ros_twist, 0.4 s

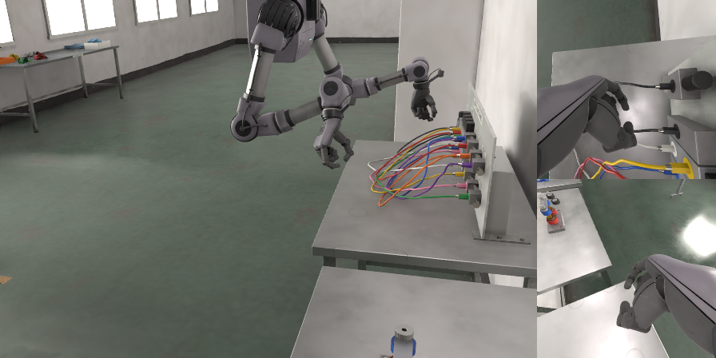R 268 -391 217, 53 -9 -85, -64 -69 -33, 12, tips 15 28 108, 23 65 109, 5 43 74, -11 40 66, -27 38 60. L 528 357 172, 44 -48 -76, 33 -70 63, 10, tips 16 -28 109, 22 -64 110, 5 -44 74, -11 -40 66, -27 -38 60. Base. Camera 460 -1792 710, -27 90 -35, 96 27 -4

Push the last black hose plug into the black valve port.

right_twist: {linear: {x: 0.000, y: 0.000, z: 0.000}, angular: {x: 0.00, y: 0.00, z: 0.00}}
right_gripper: {position: 0.012}
right_thumb: {thumb_x: 0.000, thumb_y: 0.000, thumb_z: 0.000}
right_index: {index_x: 0.000, index_y: 0.000, index_z: 0.000}
right_middle: {middle_x: 0.000, middle_y: 0.000, middle_z: 0.000}
right_ring: {ring_x: 0.000, ring_y: 0.000, ring_z: 0.000}
right_little: {little_x: 0.000, little_y: 0.000, little_z: 0.000}
left_twist: {linear: {x: -0.180, y: 0.031, z: 0.081}, angular: {x: 0.25, y: -0.14, z: -0.19}}
left_gripper: {position: 0.010}
left_thumb: {thumb_x: 0.000, thumb_y: 0.000, thumb_z: 0.000}
left_index: {index_x: 0.000, index_y: 0.000, index_z: 0.000}
left_middle: {middle_x: 0.000, middle_y: 0.000, middle_z: 0.000}
left_ring: {ring_x: 0.000, ring_y: 0.000, ring_z: 0.000}
left_little: {little_x: 0.000, little_y: 0.000, little_z: 0.000}
cmd_vel: {linear: {x: 0.000, y: 0.000}, angular: {z: 0.000}}
